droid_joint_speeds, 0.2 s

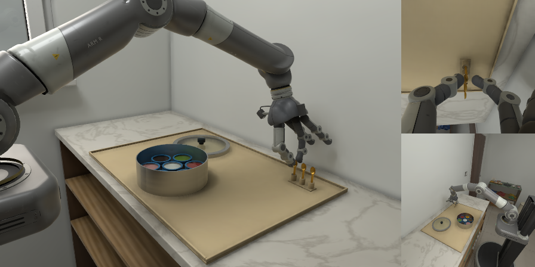R joints -5 56 -19 60 -20 69 -21, 790 -140 941, 7 -30 -95, 100 -4 9, 13, tips 0 -19 176, 30 124 157, 0 17 178, -30 125 157. Torso joints 762. Base. Camera 25 -630 1300, 61 73 -32, 77 -64 1

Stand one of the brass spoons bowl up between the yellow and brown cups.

[0.00, 0.03, 0.01, 0.00, 0.01, -0.04, 0.02, 0.97, 0.000, 0.010, 0.000, 0.000, 0.000, 0.000, 0.000, -0.013, 0.000, 0.000, 0.000, 0.000, 0.000, 0.000, 0.000, 0.00]
